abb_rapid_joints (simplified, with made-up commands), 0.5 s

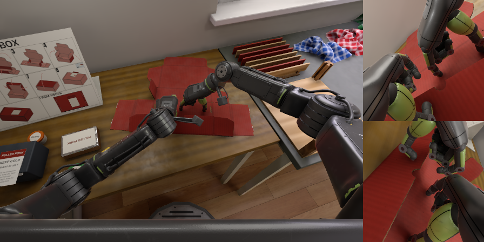R joints 63 23 -81 64 100 -54 -59, 526 -49 816, 1 -1 -100, 5 100 -1, 56, tips 12 0 125, 12 97 125, 6 44 73, -9 40 64, -21 40 58. L joints 25 16 -53 104 -11 -75 56, 491 32 836, 24 -2 -97, -97 3 -24, 28, tips 16 -17 106, 16 -77 108, 6 -44 74, -10 -41 66, -21 -39 60. Torso joints 452. Base. Head 0 57. Camera 86 -1 1408, 54 0 -84, 0 -100 0
T_ROB_R: MoveAbsJ [63.5,23.1,-81.1,64.0,99.7,-54.5,-58.9], v10, fine, tool0;
T_ROB_R: g_MoveTo 55.5;
T_ROB_R: Set_thumb [11.9,-0.3,124.5];
T_ROB_R: Set_index [12.0,96.8,124.6];
T_ROB_R: Set_middle [6.5,43.7,72.6];
T_ROB_R: Set_ring [-9.5,40.0,64.3];
T_ROB_R: Set_little [-21.3,39.6,58.0];
T_ROB_L: MoveAbsJ [25.4,16.0,-53.2,104.4,-10.6,-75.3,56.0], v10, fine, tool0;
T_ROB_L: g_MoveTo 28.1;
T_ROB_L: Set_thumb [15.5,-17.4,106.3];
T_ROB_L: Set_index [16.0,-77.5,107.8];
T_ROB_L: Set_middle [6.2,-43.6,74.2];
T_ROB_L: Set_ring [-9.8,-40.5,66.2];
T_ROB_L: Set_little [-21.4,-39.5,59.7];
Set_torso [452.4];
Set_base [0.0,0.0,0.0];
Set_head [-0.1,57.2];

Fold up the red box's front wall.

T_ROB_R: MoveAbsJ [63.0,22.5,-81.9,63.1,99.3,-54.9,-59.2], v20, fine, tool0;
T_ROB_R: g_MoveTo 55.1;
T_ROB_R: Set_thumb [15.2,-0.1,124.4];
T_ROB_R: Set_index [15.3,94.9,125.5];
T_ROB_R: Set_middle [6.5,43.7,72.7];
T_ROB_R: Set_ring [-9.5,39.9,64.3];
T_ROB_R: Set_little [-21.1,39.7,58.1];
T_ROB_L: MoveAbsJ [15.5,20.8,-59.2,117.8,-30.7,-75.6,63.3], v150, fine, tool0;
T_ROB_L: g_MoveTo 30.9;
T_ROB_L: Set_thumb [15.9,-14.2,107.4];
T_ROB_L: Set_index [16.0,-77.6,107.9];
T_ROB_L: Set_middle [6.2,-43.6,73.7];
T_ROB_L: Set_ring [-9.9,-40.9,66.3];
T_ROB_L: Set_little [-21.0,-39.7,59.8];
Set_base [0.2,0.0,0.0];
